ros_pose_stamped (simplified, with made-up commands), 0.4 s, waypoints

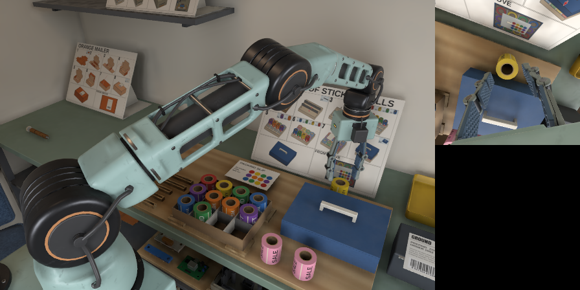R 682 -209 111, 1 -1 -100, 60 -80 1, 60. Base. Camera -111 -341 664, 69 49 -53, 57 -82 -3
pose: {position: {x: 0.6823, y: -0.2093, z: 0.1106}, orientation: {x: 0.949, y: 0.314, z: 0.003, w: 0.005}}
gripper: {position: 0.0603}
base: {forward: 0.0000, left: 0.0000, turn_left: 0.000}

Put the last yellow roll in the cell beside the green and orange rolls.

pose: {position: {x: 0.6826, y: -0.2090, z: 0.0824}, orientation: {x: 0.951, y: 0.310, z: 0.004, w: 0.008}}
gripper: {position: 0.0563}
base: {forward: 0.0000, left: -0.0002, turn_left: 0.000}
